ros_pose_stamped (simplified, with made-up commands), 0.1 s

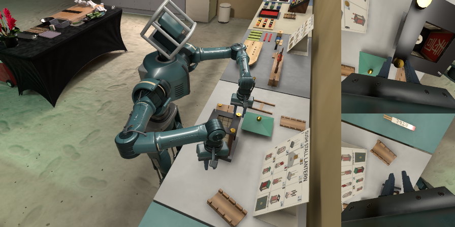R 399 -387 320, -1 1 -100, -86 -51 0, 21. L 434 65 236, 0 -1 -100, -100 -8 1, 35. Base. Camera 502 -935 1086, -33 67 -66, 91 41 -4
right_pose: {position: {x: 0.3990, y: -0.3874, z: 0.3201}, orientation: {x: -0.868, y: 0.496, z: 0.005, w: 0.002}}
right_gripper: {position: 0.0207}
left_pose: {position: {x: 0.4345, y: 0.0653, z: 0.2357}, orientation: {x: 0.735, y: -0.679, z: 0.001, w: 0.005}}
left_gripper: {position: 0.0348}
base: {forward: 0.0000, left: 0.0000, turn_left: 0.000}

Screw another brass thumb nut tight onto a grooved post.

right_pose: {position: {x: 0.3990, y: -0.3876, z: 0.3202}, orientation: {x: -0.868, y: 0.496, z: 0.005, w: 0.003}}
left_pose: {position: {x: 0.4343, y: 0.0651, z: 0.2357}, orientation: {x: 0.887, y: -0.461, z: 0.001, w: 0.003}}
base: {forward: -0.0001, left: 0.0002, turn_left: 0.000}
